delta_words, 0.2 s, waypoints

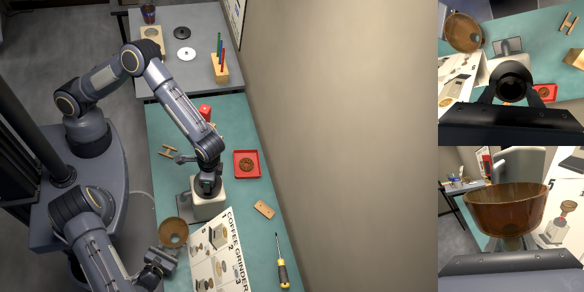R -94 1242 350, 43 26 87, 90 0 -44, 40. L 17 1041 492, 0 100 0, 9 0 100, 58. Base. Camera 1281, 5 85 52, 100 -5 0

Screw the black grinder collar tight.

R right 0 tipaway 0 close 3 L right 2 down 1 cw 27 close 10 B501500500
